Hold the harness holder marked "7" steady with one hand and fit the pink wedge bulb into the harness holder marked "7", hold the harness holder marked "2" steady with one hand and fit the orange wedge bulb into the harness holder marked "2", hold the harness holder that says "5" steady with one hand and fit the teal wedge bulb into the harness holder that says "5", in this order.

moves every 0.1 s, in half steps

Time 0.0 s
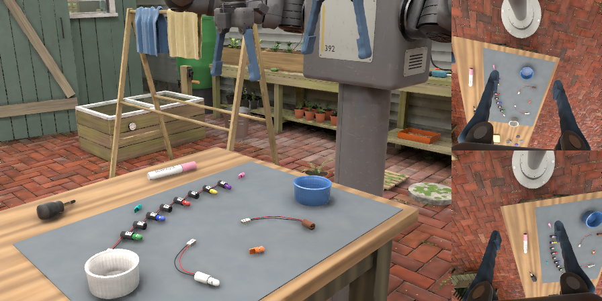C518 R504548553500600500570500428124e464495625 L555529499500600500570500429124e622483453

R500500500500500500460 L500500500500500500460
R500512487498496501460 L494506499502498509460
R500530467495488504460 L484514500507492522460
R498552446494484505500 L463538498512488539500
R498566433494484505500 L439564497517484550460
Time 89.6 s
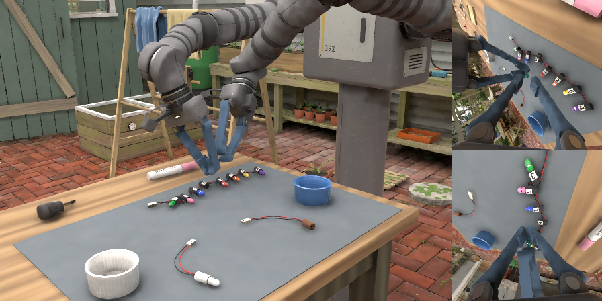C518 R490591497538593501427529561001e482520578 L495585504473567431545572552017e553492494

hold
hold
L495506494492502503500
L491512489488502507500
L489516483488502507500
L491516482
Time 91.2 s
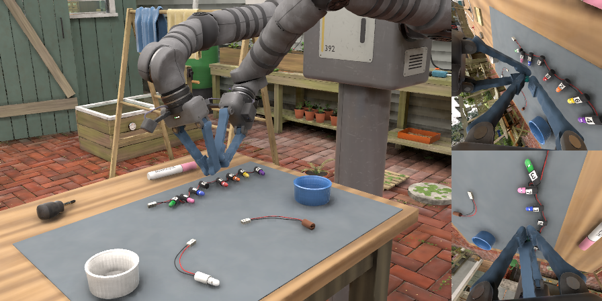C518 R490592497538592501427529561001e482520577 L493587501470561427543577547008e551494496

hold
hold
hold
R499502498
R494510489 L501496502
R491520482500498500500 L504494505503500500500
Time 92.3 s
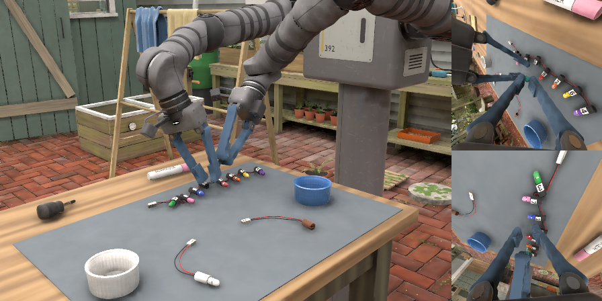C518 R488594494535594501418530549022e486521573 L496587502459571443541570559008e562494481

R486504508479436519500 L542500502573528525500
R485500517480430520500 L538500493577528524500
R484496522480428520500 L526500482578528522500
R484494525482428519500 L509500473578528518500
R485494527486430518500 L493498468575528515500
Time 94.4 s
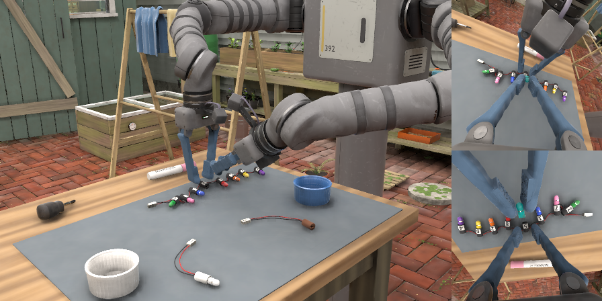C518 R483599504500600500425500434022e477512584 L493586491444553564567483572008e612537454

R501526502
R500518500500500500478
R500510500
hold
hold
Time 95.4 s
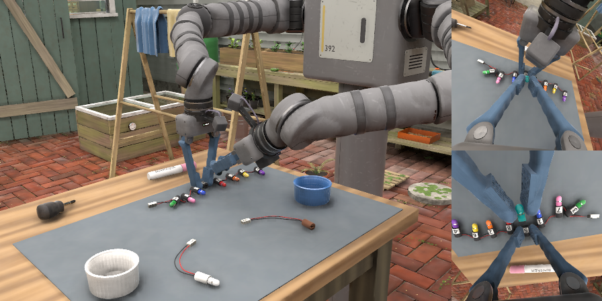C518 R483602504500600500425500434013e477514584 L493586492444553564567483572008e611537454

R502494499487502493500 L491530517
R503492498472502484500 L489530519501502502500
R503492498455504474500 L491526517
R502490496444504468500 L490522516
R500490497440504466500 L491518515
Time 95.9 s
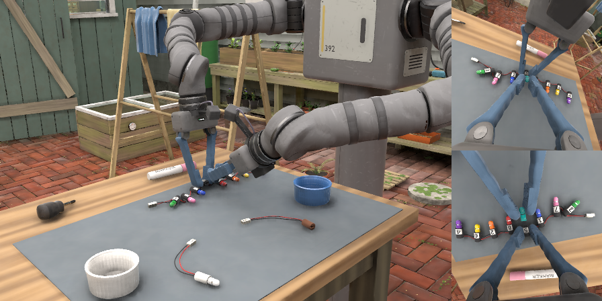C518 R484601503511597480423496436013e470520597 L491592495445553564568483572008e609540455

R500490497440504466500 L490516513
R499490498448504469500 L493512511
R499492498459504476500 L493508508
R499496498473502485500
hold
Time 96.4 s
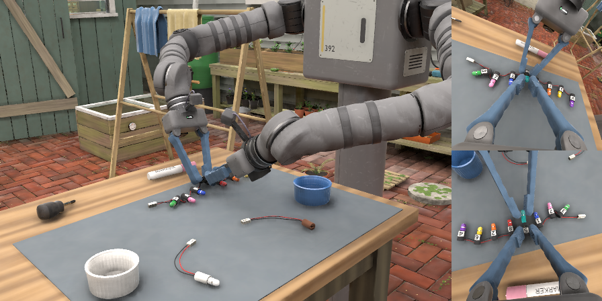C518 R484599503528582450420490440013e466533618 L489594497445553564568483572008e607542456

R500500500495500497500
hold
hold
hold
hold
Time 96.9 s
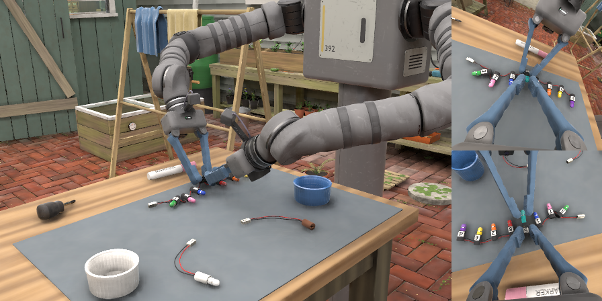C518 R484599503529580448420490441013e466535620 L489594497445553564568483572008e607542456

hold
hold
hold
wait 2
L498502501488506507500
L494502502475512514500
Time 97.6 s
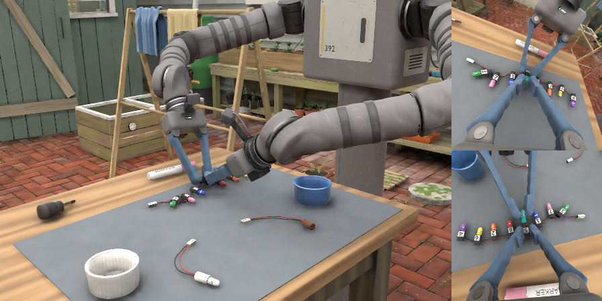C518 R484599503529580448420490441013e466535620 L489594497445554564569487571008e607542456

L492502503465518520500
L492502503463520521500
L494502502474514515500
L497500502486508508500
hold
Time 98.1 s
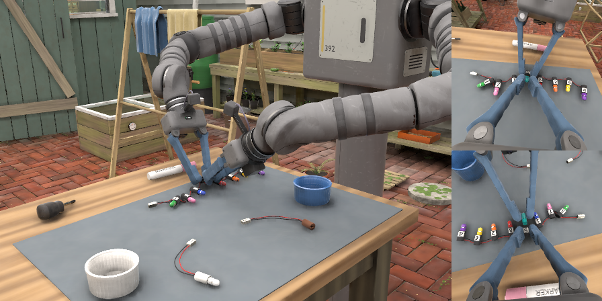C518 R484599503529580448420490441013e466535620 L488595498445559559576507564008e606539456

hold
hold
hold
hold
hold
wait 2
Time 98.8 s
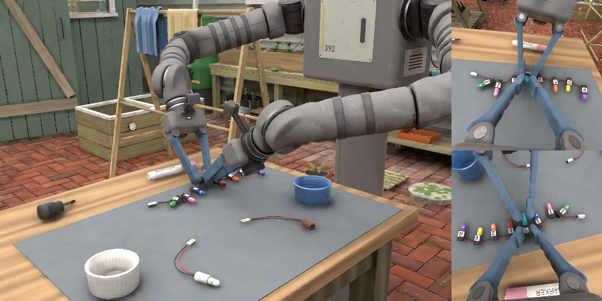C518 R484599503529580448420490441013e466535620 L488595498445559559576508564008e606539456

hold
L500502500502498499500
L498504501504496499500
L497504502
L495504504
L497504505502500499500
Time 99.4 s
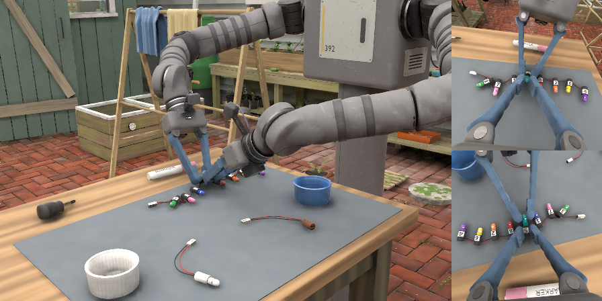C518 R484599503529580448420490441013e466535620 L488595498444558559575506566008e606540456

R502498499 L497504505
L498504507
R503496495 L498506507
L496506508
R505494493 L496506508
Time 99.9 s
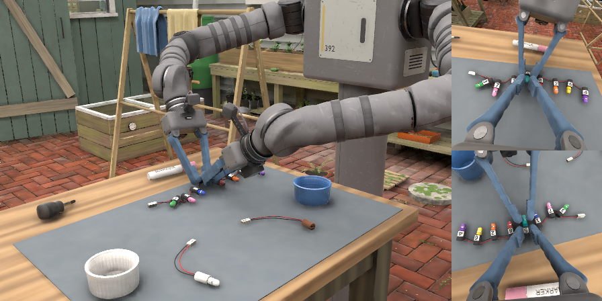C518 R483599503529581448420490441013e466535619 L487596499444558559575505566008e605540456

L496506508500500500500
hold
R506494495
hold
hold
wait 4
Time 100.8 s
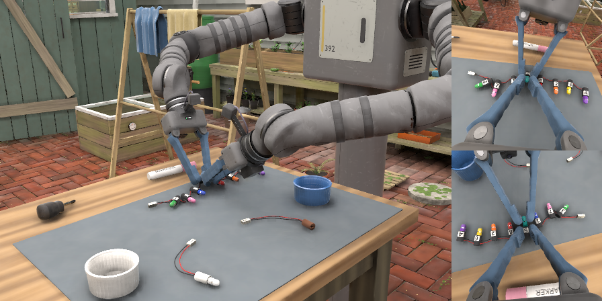C518 R483599503528581448420490441013e466534619 L487596499444558559575505566008e605541456

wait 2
R506492495 L496506508
R508492494 L496508511
L493510513
R508492491 L493512513
R508490491 L491514515
R508490491 L493512513
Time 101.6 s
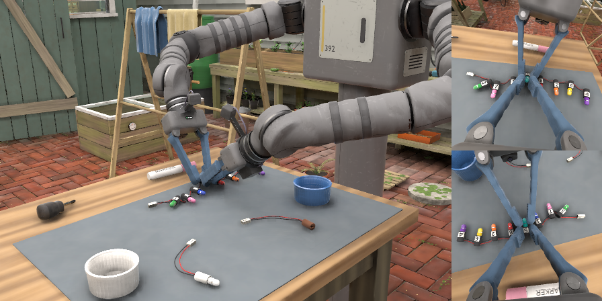C518 R484599503528581448420490441013e466534619 L486596500444558559575505566008e605541457

hold
hold
hold
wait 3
R505494496 L498506507
R502498499 L498504504
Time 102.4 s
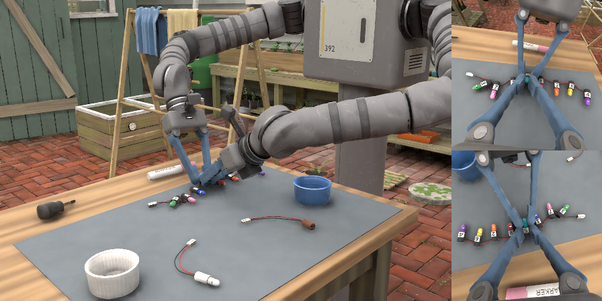C518 R484599503528581448420490441013e466534619 L486597500444558559575505566008e604541457

R498502501 L500502500
R497504502 L500500497
hold
hold
hold
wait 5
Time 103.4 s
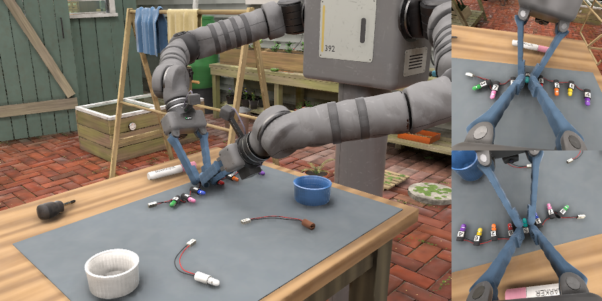C518 R484599503529580448420490440013e466535620 L486597500444558559575505566008e604541457

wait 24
R498500501 L500500497
R500500500 L500500500500500500510
L500500500500500500509
hold
hold
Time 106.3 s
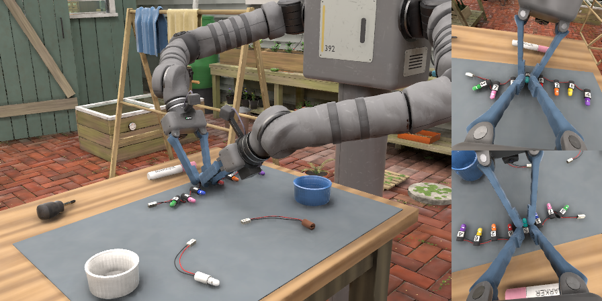C518 R484599503529580448420490441013e466535619 L486597500444558559575505566008e604541457

hold
hold
L502500499
L511490489
R500498500504500502500 L522476476498500501505
R501504502521498511500 L521466466488504507500
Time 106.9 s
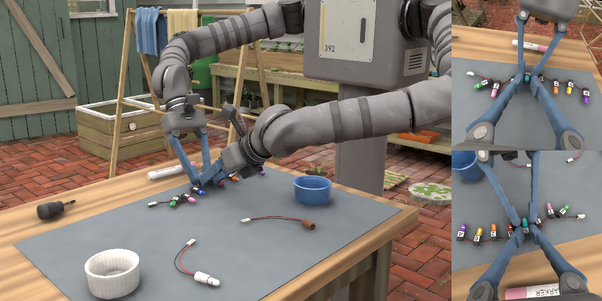C518 R484599503529580448420490441013e466535619 L487596498444558559575505566017e606540456

R501506502541496524500 L516464459474510513500
R498510501556496532500 L504468441459518519500
R495508504565496538500 L495474415449522522500
R494508505566496539500 L485482387443526524500
R494504505564496539500 L477492370440528524500
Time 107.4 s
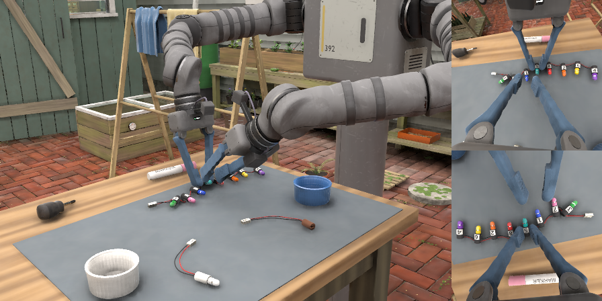C518 R483601503513597480423497436013e470520598 L488589485442566549580532552022e609533453

R495504504546498530500 L468500362438530521500
R497506502526498517510 L460506364436532519500
R498506501511500507507 L449510373432534517500
R498504501 L441514386431536516500
L435514411429540513500
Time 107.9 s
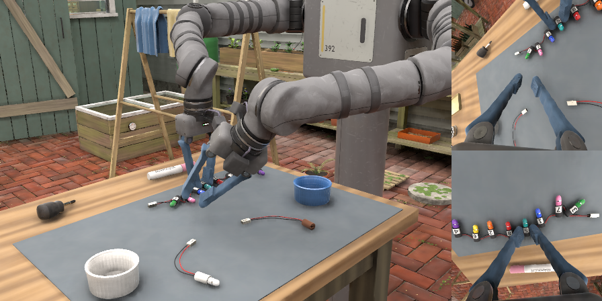C518 R483602504500600500424500435021e477514584 L480591458442575530581558511022e599529455

R500496500 L434512438426540509500
R501482502 L430508476427542507500
R504464505500500500520 L429504507427542504500
R513438526 L432500543429544500500e431456531
R522418551 L435498569428544495500
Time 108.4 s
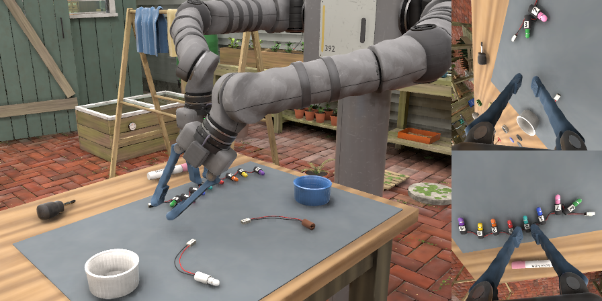C518 R484597505500600500424500435020e476511585 L466592453444582508573554458022e584524461

R524410580 L443498590430544491500
R521412598 L451498599431544490500
R500416601e462450601 L461502594436544486500
R478420596e468454599 L472506581441540486500
R457432574 L482510558449534484500
